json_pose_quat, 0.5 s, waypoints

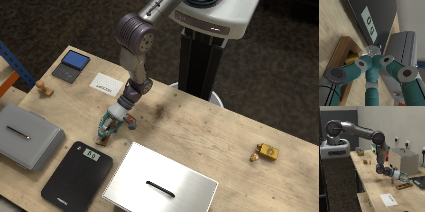R 550 -147 50, 88 -26 -40, 9 -73 68, 0, tips 0 -6 124, 6 3 124, -6 4 124. Camera 731 205 875, -40 -23 -89, -45 89 -3
{"arm": {"position": [0.550, -0.147, 0.050], "rotation": [0.292, 0.807, 0.224, 0.461], "gripper": 0.000, "thumb": [0.000, -0.006, 0.124], "index": [0.006, 0.003, 0.124], "middle": [-0.006, 0.004, 0.124]}}

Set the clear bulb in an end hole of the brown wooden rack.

{"arm": {"position": [0.554, -0.144, 0.079], "rotation": [0.125, 0.945, 0.156, 0.259], "gripper": 0.046, "thumb": [0.000, -0.030, 0.124], "index": [0.025, 0.015, 0.123], "middle": [-0.026, 0.015, 0.123]}}
